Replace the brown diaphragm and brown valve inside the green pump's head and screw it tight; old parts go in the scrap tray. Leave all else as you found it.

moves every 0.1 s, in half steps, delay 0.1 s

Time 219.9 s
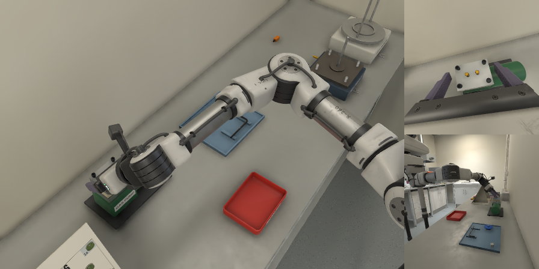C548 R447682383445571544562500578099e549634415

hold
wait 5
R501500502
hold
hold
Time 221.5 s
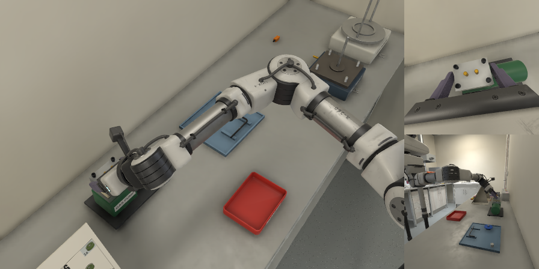C548 R447683383445571544562500578078e549635415

R500500500500500500490
R500500500500500500490
R500500500500500500490
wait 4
R501496502
R501494502
R500490500
R500490500
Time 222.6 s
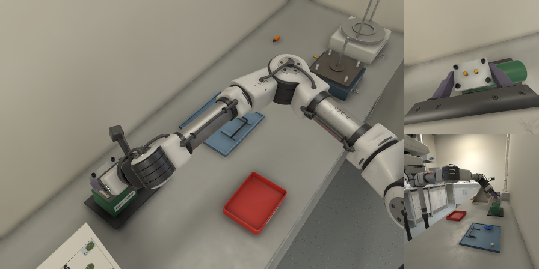C548 R447683384445571544562500578078e549635415

R500490500
R500492500
hold
R500490500
R500488500
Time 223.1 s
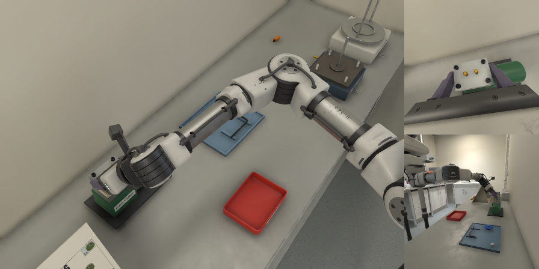C548 R447682384445571544562499578078e549635415

R502492499
R500494500
R500494500
R502490499
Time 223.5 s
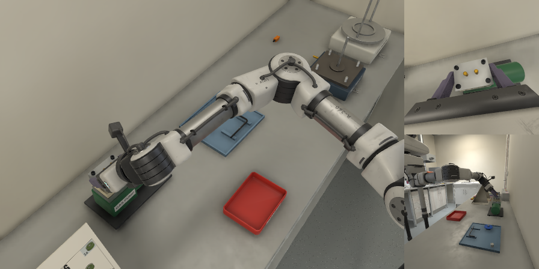C548 R447680384445571544562500578078e549634415

R502488499
R502484499
R500482500e503486500
R500478500e502482499
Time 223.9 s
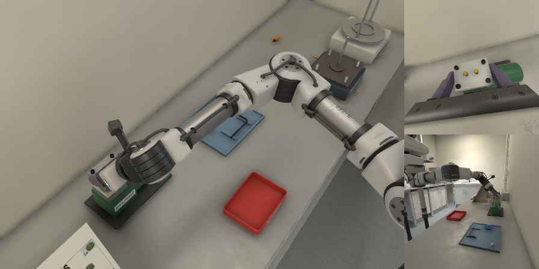C548 R447678384445571544562500578078e549633415

R500476500
R500484500
R500492500
hold
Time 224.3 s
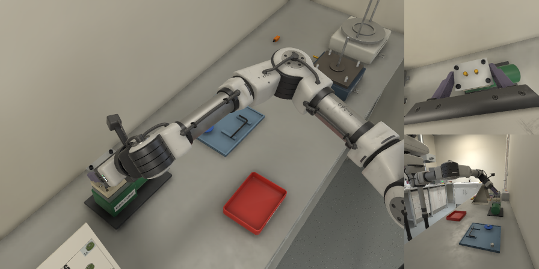C548 R447674383445571544562500578078e549631415

hold
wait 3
R520500512488516489500
R542500523478532476500
R554500529469542471500
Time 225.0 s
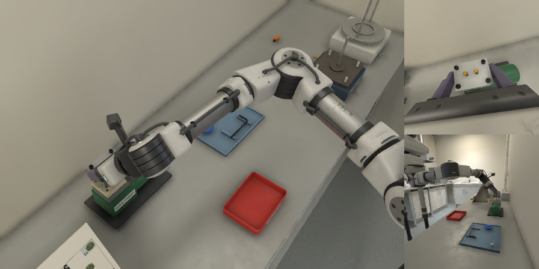C548 R448674384448573544565500576078e549631415

R554502529467542472500e501504502
R554502529467542475500e508506507
R554500529467542478500e514510512
R553500527464542480500e521516517
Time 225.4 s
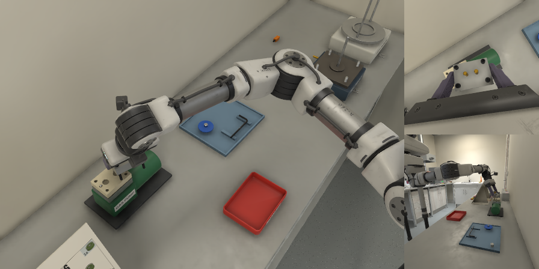C548 R459675390475590537584500555078e550632415

R553500527461540483500e529506520
R553502527460540486500e537498524
R553500527460542489500e541502526
R551502526460542491500
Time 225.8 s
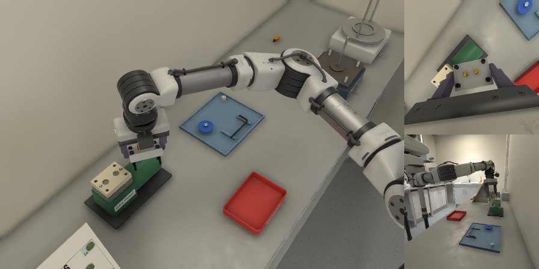C548 R469676396495599516596501529078e555633419

R550506527459542494500
R548510525459540497500
R547514524459540500500
R545524521458540505500
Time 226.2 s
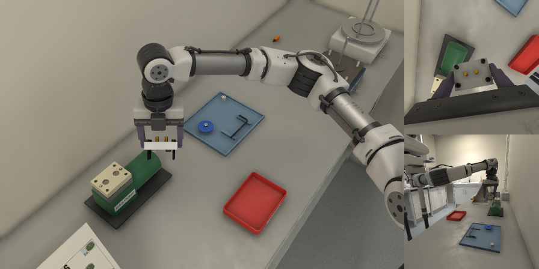C548 R479677401500599488600500499078e566640425

R542532520459542507500e583572523
R541544519459542510500e591580517
R537556517460540511500e593588507
R531576513461540516500e592620490
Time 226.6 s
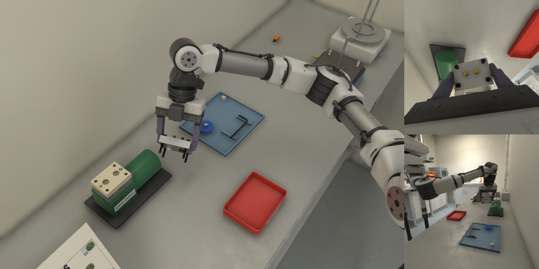C548 R488683405488591461596501471078e582654430

R523590510463540517500
R519594508465536518500
R515582506473530517500
R510550502483520511500
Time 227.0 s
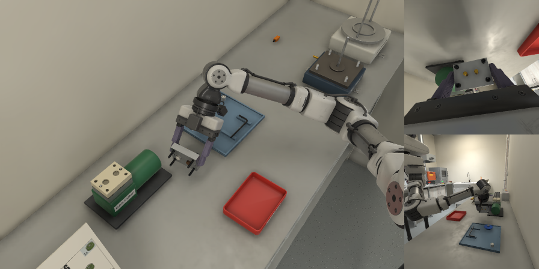C548 R493700408465576446584500446078e600679426

hold
hold
hold
hold
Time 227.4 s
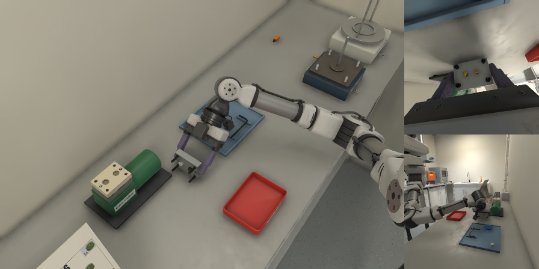C548 R494706408456570444579500438078e606687421

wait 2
R496504498
R491508495
R486508488
R485502484
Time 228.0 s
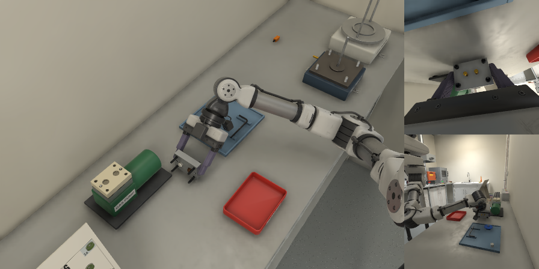C548 R494707408457570444579500439078e605687421

R486500483
R487498484
R490498488
R491498489
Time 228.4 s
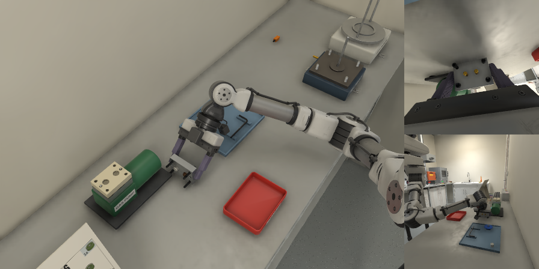C548 R491708405457570444579500439078e602688421

R494500492
R497502493
R499502496
R500504500
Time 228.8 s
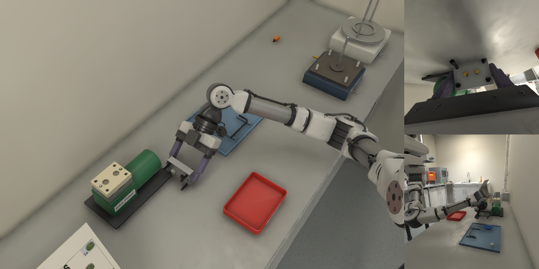C548 R489708403456570444579500439078e601688421

Re500494503
hold
R500506500
hold
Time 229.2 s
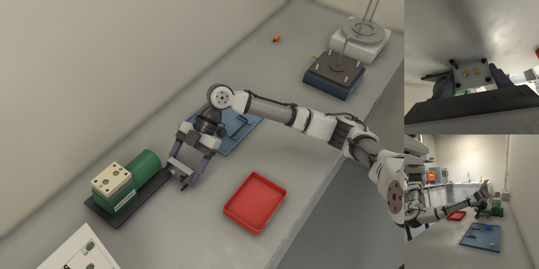C548 R489708403456570444579500439078e602688421

hold
R500506500500500497519
hold
hold
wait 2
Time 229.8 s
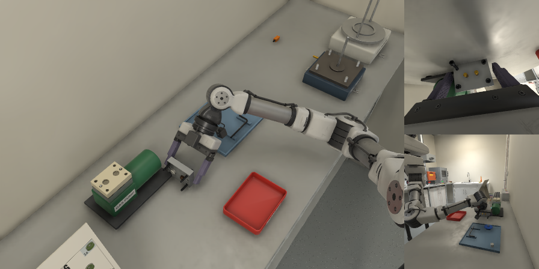C548 R489709403457570444579500439096e602688421

hold
R503494503
R506482508501500502500
R508468514
R511458514
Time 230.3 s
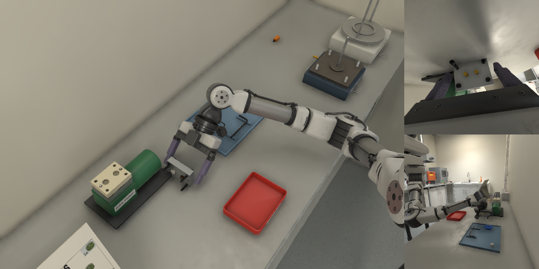C548 R490708403457570444579500439097e602687421

R509454511
R505450506
R503458503
R500478500
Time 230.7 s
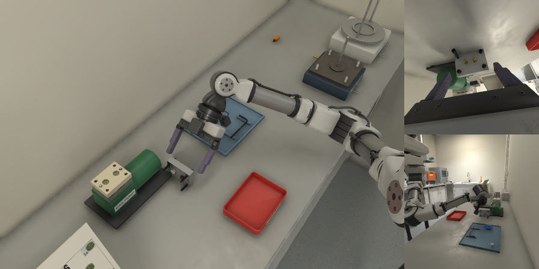C548 R491699405456570444579500439097e602684423

hold
hold
hold
R497492500512502490460e488462517
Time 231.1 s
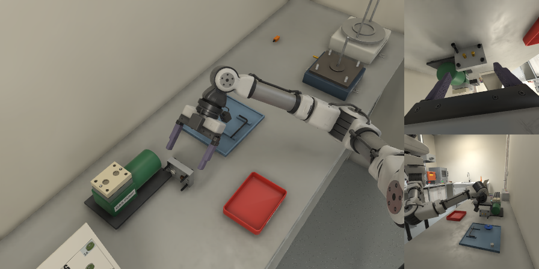C548 R491696405456570444579500439097e602682424

R495482497527502479460
R491478492536502471460
R490484490536500471500
R488490492536500471500
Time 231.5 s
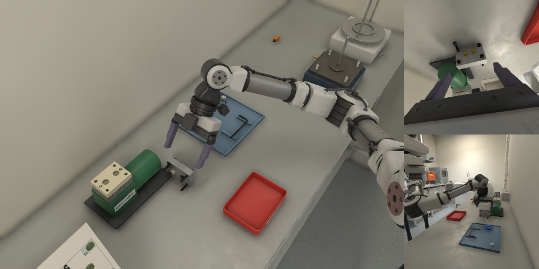C548 R490693404467585458578500438093e597672428

R487492493537500473460
R487496490537500473460e436424503
R486498488534500472461e429428495
R486500488534500472500e426434488
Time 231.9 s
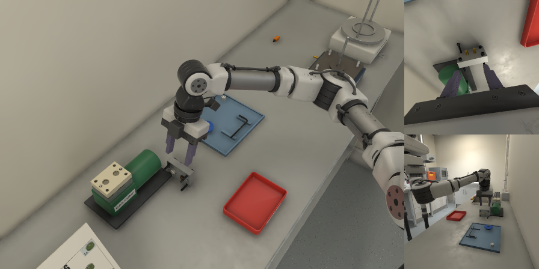C548 R488692402485597481578500438046e585656430

R486500488533500474500
R491500492522500482500
R497500497509500492500
hold
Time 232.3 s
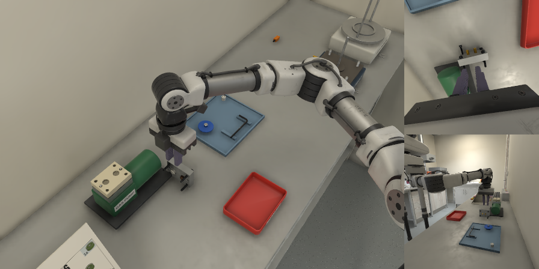C548 R485692400500600499578500438018e571645427

hold
hold
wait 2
R477508480
R456518464
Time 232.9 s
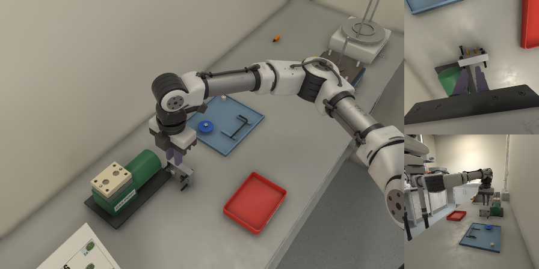C548 R485692401500600500578500438018e571645427

R454538462
R470554478e473522486
R488564492e489526493
R499562498e502524499
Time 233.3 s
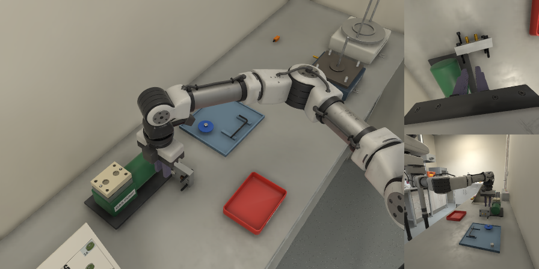C548 R478698394500600499578500438018e563648424

R506544508e510524502
R513522516e519510508
R516506520e520504509
R518500522
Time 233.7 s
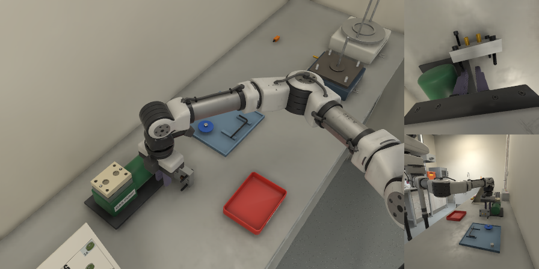C548 R478708396500600499578500438018e564653424

R516500520
R516500520
R510500512
hold
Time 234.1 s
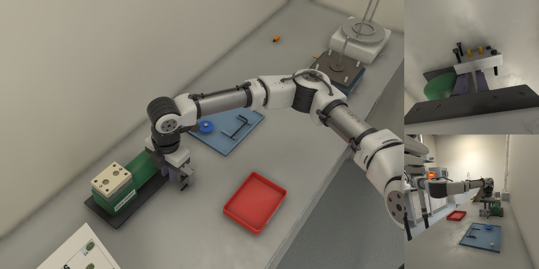C548 R482708400500600500578500438018e568653426

hold
R500500500500500500482
hold
hold
hold
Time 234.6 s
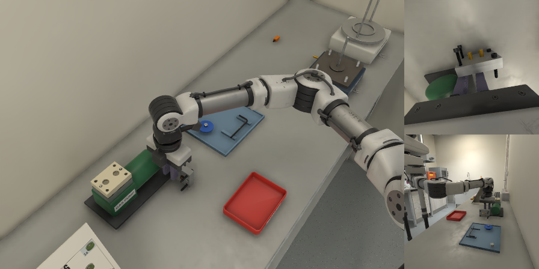C548 R482708400500600499578500438013e569653426

hold
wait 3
R497500497
R496500495498500501500
R494500492497500503500
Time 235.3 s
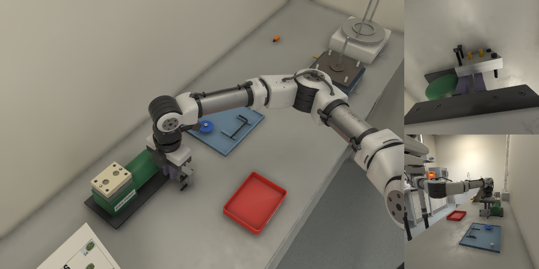C548 R482708400500600500578500438012e569653426

R494500492495500504500
R491500489492500506500
R490498488491500508500
R487498484489498509500
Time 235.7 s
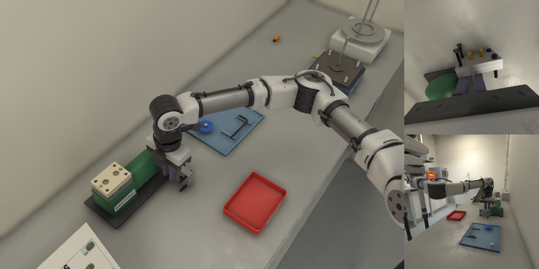C548 R482708400498600497578500437012e569654426

R486498483490498510500
R485498481490498510500
R485498481489498509500
R488498482491498508500
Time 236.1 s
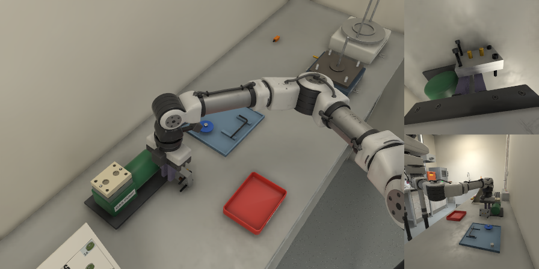C548 R480707398494600493578500438012e571656426

R492500491494500505500
R495500494495500504500
R495500494
hold
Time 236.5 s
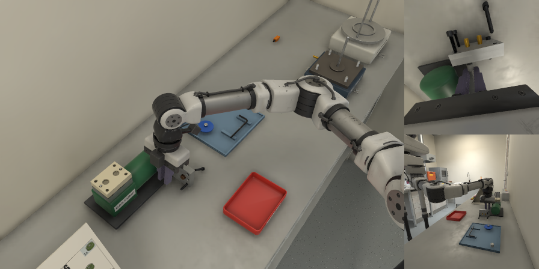C548 R478707396490599488579500438012e571658426

hold
hold
hold
hold
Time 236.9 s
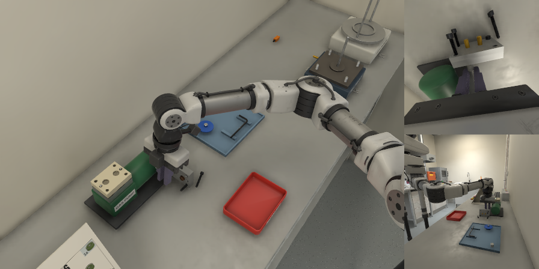C548 R478707395490599488578500438012e571658426

hold
hold
hold
R500498500
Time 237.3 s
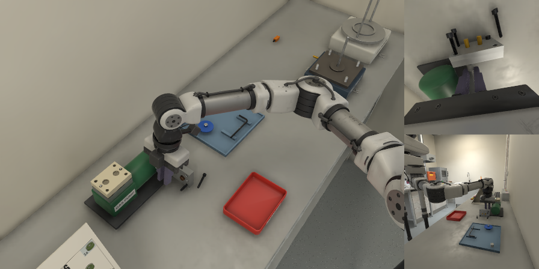C548 R478707395490599488578500438012e571658426

R497484497502500499500
R495464494503500497500e483470498
R495440494505500496500e478454498
R497426497506500495500e480448498
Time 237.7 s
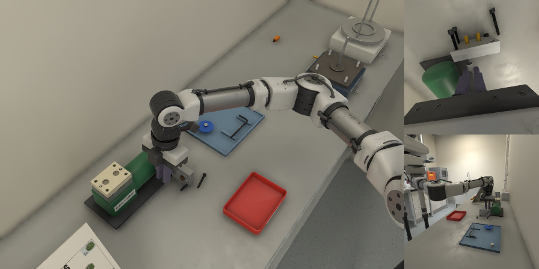C548 R478703395492599489578500438012e570656426

R499426498506500495500
R501440494505498496500
R514464466503480497500
R531486434502462499500
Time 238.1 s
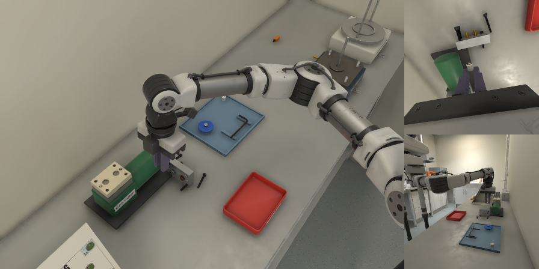C548 R478689394494600493579500439012e566647425

R544498408502446499500e496500498
R550500399502440499500e492500496
R551500395500438497500e484500493
R552500392499438498500e478506489
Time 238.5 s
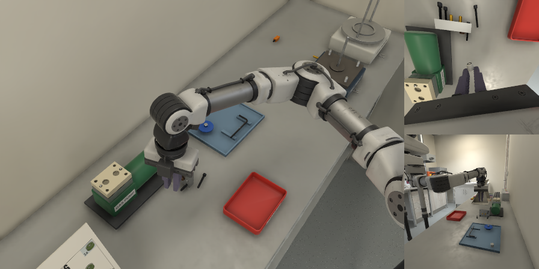C548 R487688375497600493596501472012e565646425

R550500393499438498500e469506484
R550502393499438498500e465504482
R550512396497438497500e458508477
R548528403496440498500e464518478
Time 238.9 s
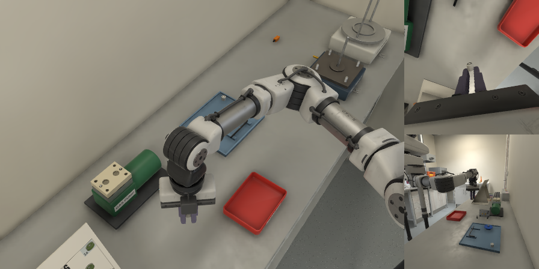C548 R497689354501600493599500516012e559647422

R535560428497450500500e475538482
R522588457497462500500e490548488
R511598481497476500500e499548493
R502584493498488501500e505538496
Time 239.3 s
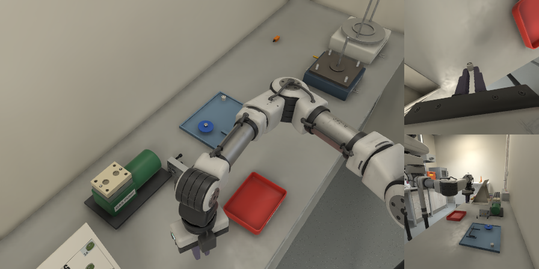C548 R503702341505600492589499547012e554653418

R500560500e507530499
R500536500501498502500
R498516501
R500504500500500500500
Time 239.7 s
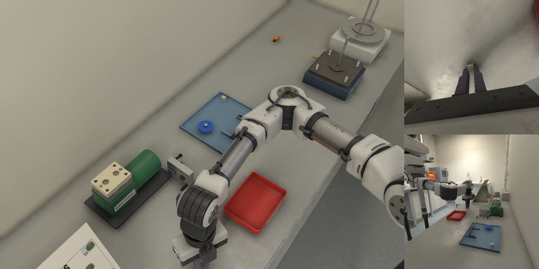C548 R503713340504600493587500550012e555659417

hold
hold
R500502500500500500510
R500502500500500500508
hold
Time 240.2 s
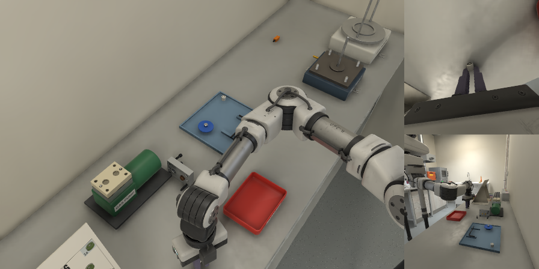C548 R503713340504600493587500550013e555659417

hold
R498498501496500498500
R498496501489500493500
R498496504480500488500
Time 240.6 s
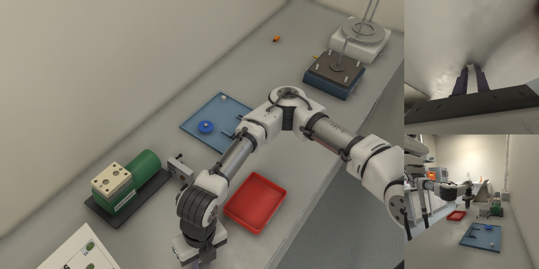C548 R503713340505599491587500550020e555660417

R498496504471500483500
R495496507462500479500
R496496508454500475500
R496496508453500474500
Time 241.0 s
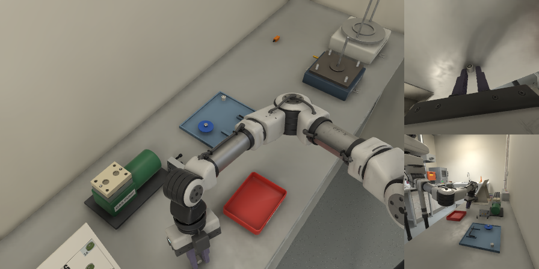C548 R503712341517594470587500550020e559666418

R496496508452500472500
R495496507456500474500e510542487
R495498507458500477500e504536486
R497498505469500484500
